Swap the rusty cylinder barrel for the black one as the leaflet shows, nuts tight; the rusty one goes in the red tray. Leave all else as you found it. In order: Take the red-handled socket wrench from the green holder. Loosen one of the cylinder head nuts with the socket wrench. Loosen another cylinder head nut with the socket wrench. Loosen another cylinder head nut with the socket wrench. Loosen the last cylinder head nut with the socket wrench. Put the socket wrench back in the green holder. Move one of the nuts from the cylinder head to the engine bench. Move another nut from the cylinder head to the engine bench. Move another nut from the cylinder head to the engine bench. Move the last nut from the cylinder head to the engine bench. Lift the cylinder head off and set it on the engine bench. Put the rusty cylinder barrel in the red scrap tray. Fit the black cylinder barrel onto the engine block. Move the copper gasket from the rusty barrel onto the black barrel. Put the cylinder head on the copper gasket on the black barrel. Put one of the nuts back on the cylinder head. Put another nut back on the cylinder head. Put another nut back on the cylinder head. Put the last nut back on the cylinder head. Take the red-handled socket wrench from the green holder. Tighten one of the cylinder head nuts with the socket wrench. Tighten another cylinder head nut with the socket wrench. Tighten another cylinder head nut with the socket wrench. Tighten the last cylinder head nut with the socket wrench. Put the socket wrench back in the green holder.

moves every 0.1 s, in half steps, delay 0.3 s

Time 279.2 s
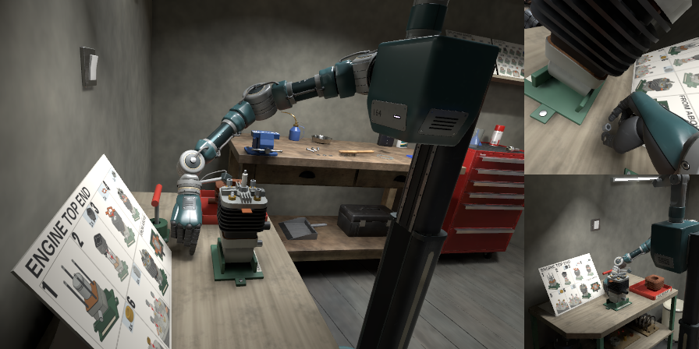C518 R463609429500600500520500402013t515527624i515566625m507544574r490540566l479539560e499515502

Rt500502500i500498500
Rt500505500i500496500
hold
Rt500504500i501496500
Rt500504500i501496500
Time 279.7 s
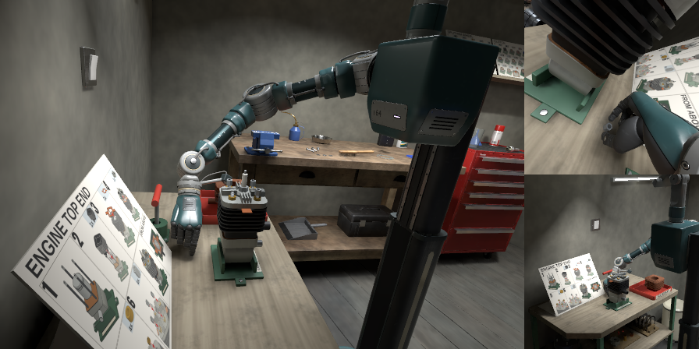C518 R463609429500600500520500402012t515528624i515566625m507544574r490540566l479539560e500515502

Ri501496500
Rt500504500i500496500
Rt500504500i500495500
Rt500504499i500496499
